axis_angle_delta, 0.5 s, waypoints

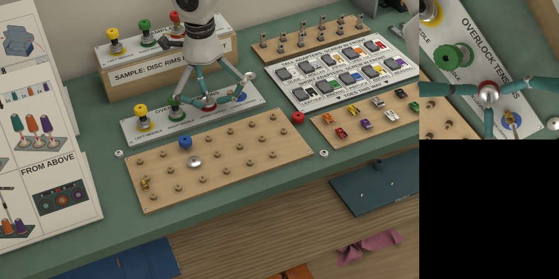R 244 -731 -6, 0 0 -100, -84 -55 0, 38, tips 0 -25 167, 22 13 167, -22 12 167. Base. Camera 368 112 732, -10 -71 -70, -97 22 -9

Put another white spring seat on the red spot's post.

position: 4.9 1.9 3.9; gripper: 3.8; thumb: 0.0 0.0 0.0; index: 0.0 0.0 0.0; middle: 0.0 0.0 0.0
base: 0.0 0.0 0.0
